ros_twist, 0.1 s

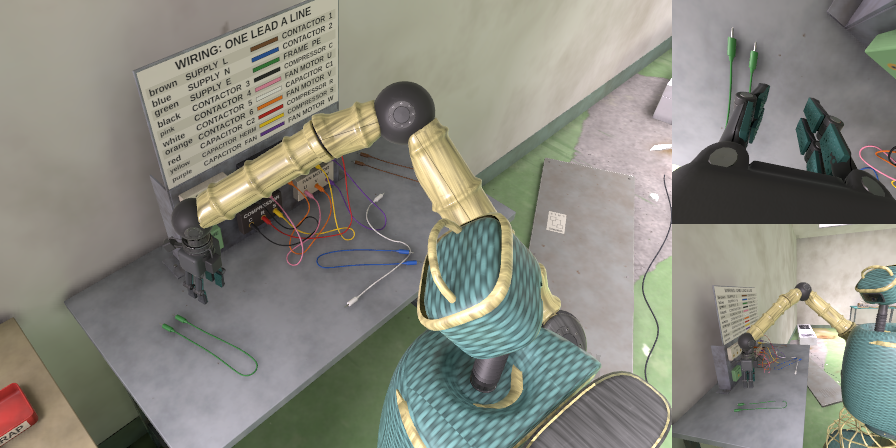R 684 201 96, 5 2 -100, 34 -94 0, 48. Base. Camera -189 483 1193, 55 -42 -72, -61 -79 0

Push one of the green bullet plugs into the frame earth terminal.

twist: {linear: {x: -0.007, y: 0.146, z: -0.051}, angular: {x: -0.06, y: 0.03, z: 0.17}}
gripper: {position: 0.048}
cmd_vel: {linear: {x: 0.000, y: 0.000}, angular: {z: 0.00}}
